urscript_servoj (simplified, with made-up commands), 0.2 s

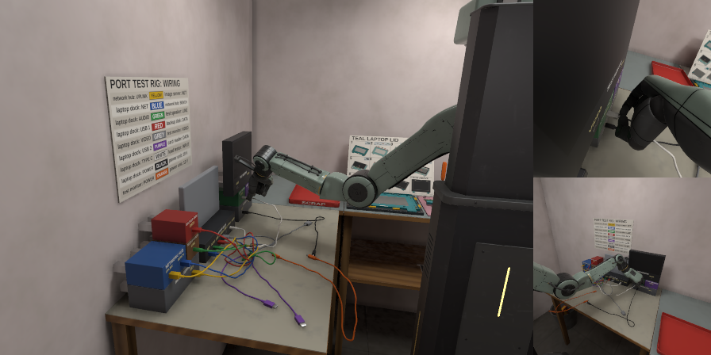R joints -73 38 67 -33 -77 84, 396 688 85, 4 38 -92, 100 -7 1, 0, tips 21 47 129, 25 65 132, 8 54 75, -13 52 67. Torso joints 614. Base. Camera -871 312 545, 94 23 -27, 24 -97 1
servoj([-1.2714, 0.6706, 1.1636, -0.5723, -1.3393, 1.4646])
rq_move(255)
set_thumb([0.021, 0.047, 0.129])
set_index([0.025, 0.065, 0.132])
set_middle([0.008, 0.054, 0.075])
set_ring([-0.013, 0.052, 0.067])
set_torso([0.614])
set_base([0.000, 0.000, 0.0000])

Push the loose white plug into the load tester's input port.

servoj([-1.2765, 0.6921, 1.1255, -0.5749, -1.3210, 1.4767])
set_thumb([0.026, 0.070, 0.114])
set_index([0.030, 0.041, 0.114])
set_middle([0.008, 0.055, 0.075])
set_base([0.000, 0.000, 0.0006])
